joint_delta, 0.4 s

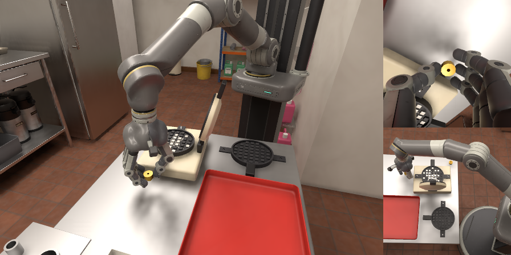R joints 5 56 9 58 -31 76 18, 786 -17 62, 3 -3 -100, 82 -57 4, 23, tips 0 -22 175, 30 18 177, 0 24 179, -30 18 177. Torso joints 673. Base. Camera 1097 368 497, -69 -51 -51, -60 80 0

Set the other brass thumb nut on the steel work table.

R494522488507515463637485t500505498i500500500m500493498r500500499 B500500500
